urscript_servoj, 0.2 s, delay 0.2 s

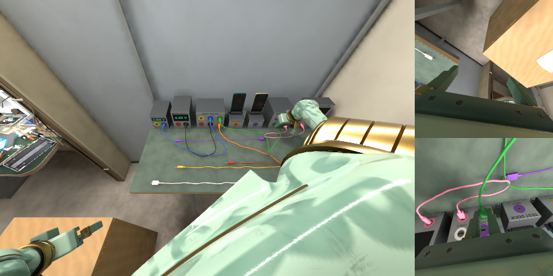R joints -23 46 40 77 73 -73 17, 258 -715 88, 34 -22 -91, 56 83 1, 16. L joints -1 24 -11 131 59 -116 53, 373 239 144, 40 -9 -91, 19 98 -1, 110. Torso joints 429. Base. Head -40 51. Camera 96 -49 660, 48 -40 -78, -64 -77 0
servoj([-0.3968, 0.7976, 0.6999, 1.3453, 1.2766, -1.2769, 0.3013]) # right
rq_move(218) # right
servoj([-0.0249, 0.4229, -0.1853, 2.2811, 1.0281, -2.0289, 0.9227]) # left
rq_move(0) # left
set_torso([0.429])
set_base([0.000, 0.000, 0.0000])
set_head([-0.6913, 0.8940])

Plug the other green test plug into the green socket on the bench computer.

servoj([-0.2527, 0.7888, 0.5895, 1.1641, 1.1718, -1.1551, 0.2821]) # right
rq_move(255) # right
servoj([-0.0260, 0.4234, -0.1847, 2.2818, 1.0279, -2.0282, 0.9223]) # left
set_base([0.000, 0.000, -0.0002])
